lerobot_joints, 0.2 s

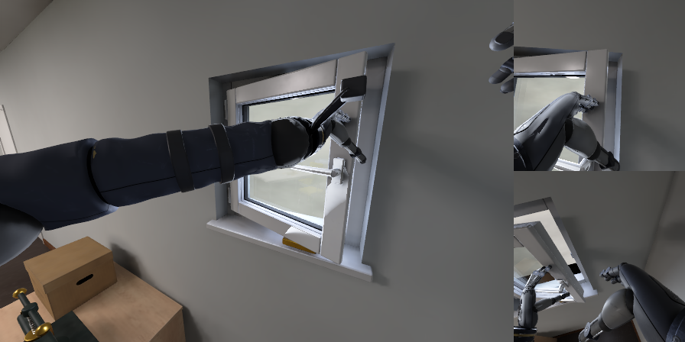R joints 28 138 41 86 117 -111 103, 256 -354 492, 63 29 -73, 29 -95 -12, 96, tips 15 -12 123, 21 106 124, 4 106 125, -13 107 122, -28 104 102. L joints 127 -7 -87 74 39 -25 122, 448 -348 403, 9 -92 -39, -70 23 -68, 96, tips 15 12 123, 21 -106 124, 4 -106 125, -13 -107 122, -28 -104 102. Torso joints 930. Camera 139 -29 414, 93 -29 -22, -30 -95 0
{"right_j1.pos": 27.9, "right_j2.pos": 138.3, "right_j3.pos": 40.7, "right_j4.pos": 86.2, "right_j5.pos": 116.5, "right_j6.pos": -111.4, "right_j7.pos": 103.2, "right_grip.pos": 100, "right_thumb_x.pos": 14.9, "right_thumb_y.pos": -12.0, "right_thumb_z.pos": 123.1, "right_index_x.pos": 21.1, "right_index_y.pos": 105.6, "right_index_z.pos": 124.2, "right_middle_x.pos": 3.9, "right_middle_y.pos": 106.3, "right_middle_z.pos": 125.3, "right_ring_x.pos": -12.6, "right_ring_y.pos": 106.7, "right_ring_z.pos": 121.6, "right_little_x.pos": -28.2, "right_little_y.pos": 104.3, "right_little_z.pos": 102.2, "left_j1.pos": 127.1, "left_j2.pos": -7.3, "left_j3.pos": -86.5, "left_j4.pos": 74.4, "left_j5.pos": 39.4, "left_j6.pos": -24.7, "left_j7.pos": 122.2, "left_grip.pos": 100, "left_thumb_x.pos": 15.0, "left_thumb_y.pos": 12.0, "left_thumb_z.pos": 123.1, "left_index_x.pos": 21.2, "left_index_y.pos": -105.7, "left_index_z.pos": 124.0, "left_middle_x.pos": 3.9, "left_middle_y.pos": -106.2, "left_middle_z.pos": 125.3, "left_ring_x.pos": -12.5, "left_ring_y.pos": -106.9, "left_ring_z.pos": 121.5, "left_little_x.pos": -28.1, "left_little_y.pos": -104.4, "left_little_z.pos": 102.2, "t1.pos": 929.7}

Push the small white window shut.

{"right_j1.pos": 27.9, "right_j2.pos": 138.3, "right_j3.pos": 40.7, "right_j4.pos": 86.2, "right_j5.pos": 116.6, "right_j6.pos": -111.4, "right_j7.pos": 103.2, "right_grip.pos": 100, "right_thumb_x.pos": 14.9, "right_thumb_y.pos": -12.0, "right_thumb_z.pos": 123.1, "right_index_x.pos": 21.1, "right_index_y.pos": 105.6, "right_index_z.pos": 124.3, "right_middle_x.pos": 3.9, "right_middle_y.pos": 106.3, "right_middle_z.pos": 125.3, "right_ring_x.pos": -12.6, "right_ring_y.pos": 106.7, "right_ring_z.pos": 121.6, "right_little_x.pos": -28.2, "right_little_y.pos": 104.3, "right_little_z.pos": 102.2, "left_j1.pos": 125.1, "left_j2.pos": -10.3, "left_j3.pos": -86.3, "left_j4.pos": 69.5, "left_j5.pos": 36.7, "left_j6.pos": -21.6, "left_j7.pos": 121.0, "left_grip.pos": 100, "left_thumb_x.pos": 15.0, "left_thumb_y.pos": 12.0, "left_thumb_z.pos": 123.1, "left_index_x.pos": 21.1, "left_index_y.pos": -105.6, "left_index_z.pos": 124.2, "left_middle_x.pos": 4.0, "left_middle_y.pos": -106.2, "left_middle_z.pos": 125.3, "left_ring_x.pos": -12.6, "left_ring_y.pos": -106.9, "left_ring_z.pos": 121.5, "left_little_x.pos": -28.2, "left_little_y.pos": -104.4, "left_little_z.pos": 102.2, "t1.pos": 929.8}
